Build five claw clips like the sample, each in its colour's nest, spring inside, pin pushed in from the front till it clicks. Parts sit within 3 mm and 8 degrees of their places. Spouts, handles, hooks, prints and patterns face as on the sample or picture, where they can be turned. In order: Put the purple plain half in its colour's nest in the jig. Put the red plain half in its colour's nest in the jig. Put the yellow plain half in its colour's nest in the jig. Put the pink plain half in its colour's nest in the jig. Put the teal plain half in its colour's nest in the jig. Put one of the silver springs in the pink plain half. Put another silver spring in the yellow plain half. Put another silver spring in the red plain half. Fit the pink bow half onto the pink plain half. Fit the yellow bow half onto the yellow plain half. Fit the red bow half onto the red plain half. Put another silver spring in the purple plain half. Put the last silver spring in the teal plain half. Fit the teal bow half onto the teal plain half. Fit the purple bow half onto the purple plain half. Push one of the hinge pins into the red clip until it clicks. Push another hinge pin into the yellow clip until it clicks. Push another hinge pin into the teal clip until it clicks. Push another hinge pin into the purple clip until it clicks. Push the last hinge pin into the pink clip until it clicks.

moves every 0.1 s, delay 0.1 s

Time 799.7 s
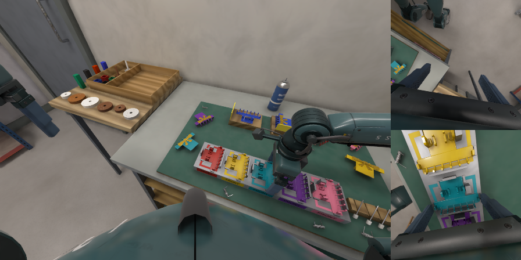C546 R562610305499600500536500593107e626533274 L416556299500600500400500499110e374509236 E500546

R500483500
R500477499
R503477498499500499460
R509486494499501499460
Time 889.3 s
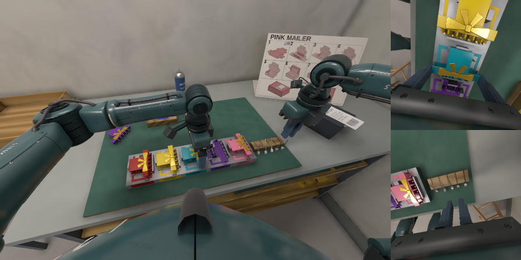C546 R579593332500600500597500524014e626532274 L503608325499600501476499597100e430559308 E500546

hold
hold
hold
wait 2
L500497500
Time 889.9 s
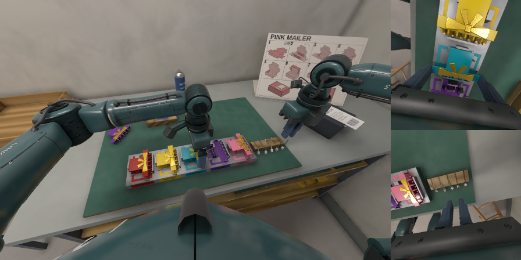C546 R579593331500600500597500524014e626532274 L503608325500600501476499597100e430559308 E500546

L500494500
hold
L501500500
hold
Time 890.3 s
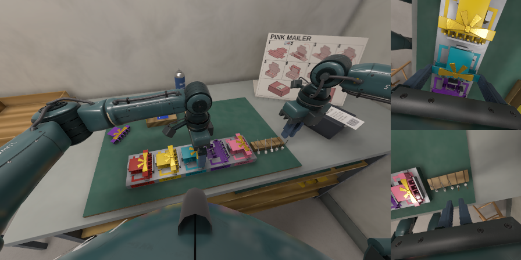C546 R579593332500600500597500524014e626532274 L503607325500600501476499597100e430558308 E500546

hold
L500500500
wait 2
L500501500
L501502500500500501500
L501503500
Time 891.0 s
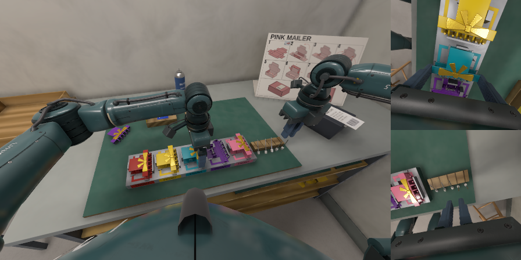C546 R579593332500600500597500524014e626532274 L503607325500600501476499597100e430558308 E500546

L501503500
L501504500
L501504500
L501504500
L501500500
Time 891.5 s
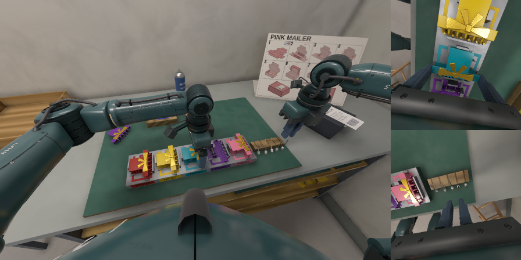C546 R579593332500600500597500524014e626532274 L503608325499600501476499597100e431559308 E500546

hold
hold
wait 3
L501497500
L501494500
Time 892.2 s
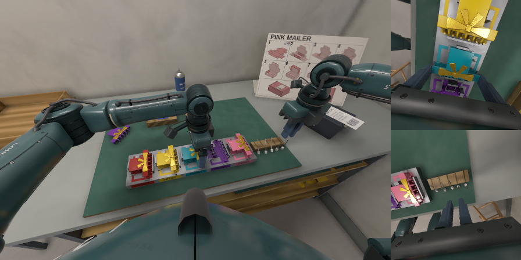C546 R579593331500600500597500524014e626532274 L503608325499600501476499597100e431559308 E500546

hold
L501499501
hold
hold
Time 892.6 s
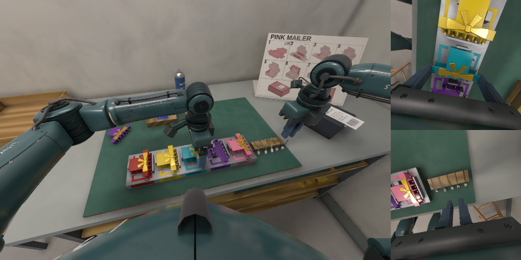C546 R579593332500600500597500524014e626532274 L503607325499600501476499597100e431558308 E500546

L501500500
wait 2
L501501500
L501502500500501500500
L502503500
L502503500
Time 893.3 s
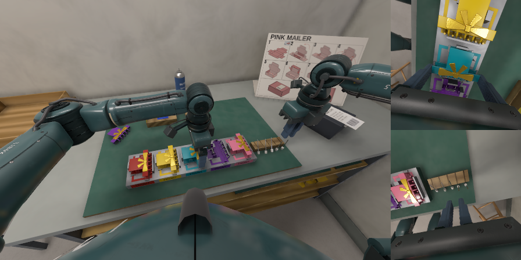C546 R579593332500600500597500524014e626532274 L503608325498600501476498597100e431558308 E500546

L502504500
L502504500
L500500500500500500500
L501500500
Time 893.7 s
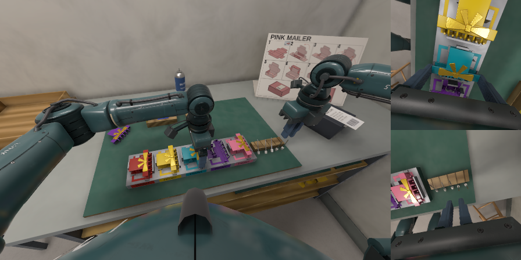C546 R579593332500600500597500524014e626532274 L503608325498600501476498597100e431559308 E500546

hold
hold
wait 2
L501497501500501499500
L501494500
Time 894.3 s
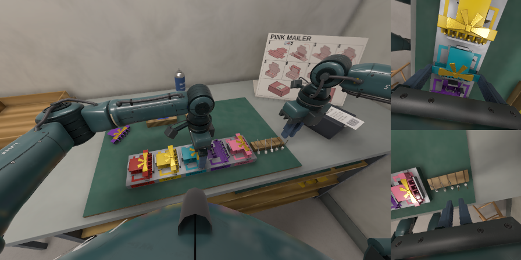C546 R579593331500600500597500524014e626532274 L503608325498600501476498597100e431559308 E500546

hold
L502499500
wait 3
L501501501
L501501501501500498500
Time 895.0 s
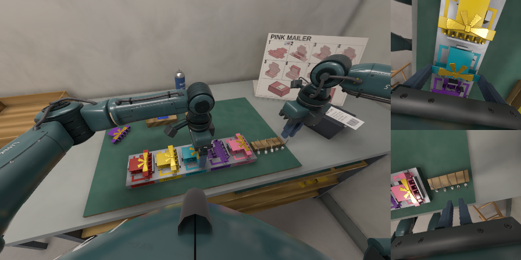C546 R579593332500600500597500524014e626532274 L503607325498600501476498597100e431558308 E500546

L501502501
L501503500501500498500
L501504500
L501504500
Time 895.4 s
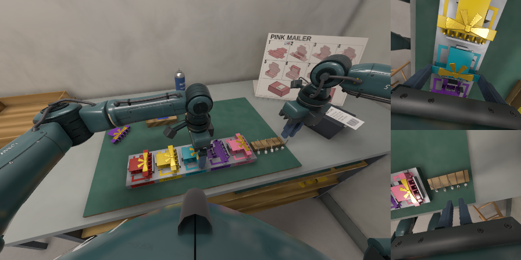C546 R579593332500600500597500524014e626532274 L503608325500600502476498597100e430559308 E500546

L501504500
L500500500500500500500
L501500500
hold
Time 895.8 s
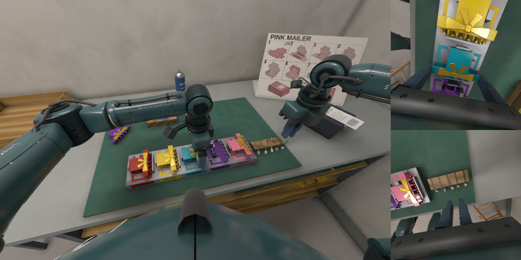C546 R579593331500600500597500524014e626532274 L503608325499600502476498597100e430559308 E500546

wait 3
L501496500500501499500
L501493500
hold
L501499500
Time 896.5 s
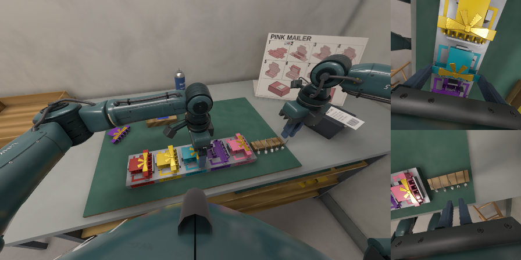C546 R579593331500600500597500524014e626532274 L503607325500600502476498597100e430558308 E500546

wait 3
L501501500
L501501500499499500500
L501502500498499501500
L501503501
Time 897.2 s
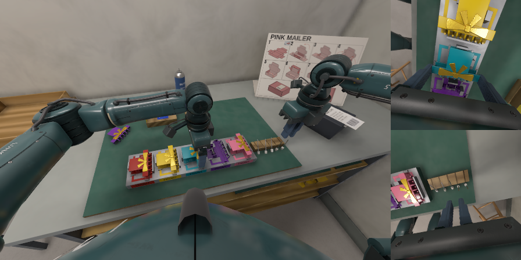C546 R579593332500600500597500524014e626532274 L503607325500600502476498597100e430558308 E500546

L500500500500500500500
L499500500
hold
hold
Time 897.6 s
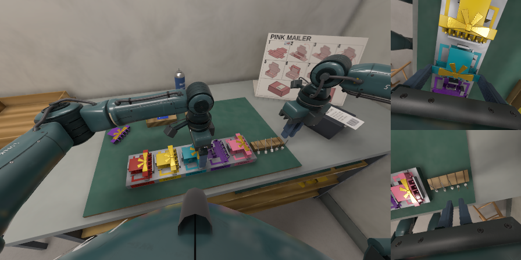C546 R579593331500600500597500524014e626532274 L504607325500600501476499597100e431559308 E500546

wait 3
L499496500
L499493500
L500496500
L501501500
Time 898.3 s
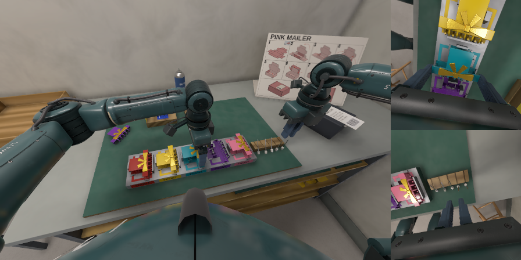C546 R579593331500600500597500524014e626532274 L503605325500600501476499597100e431558308 E500546

hold
hold
hold
L499501500499500500500
L499502500
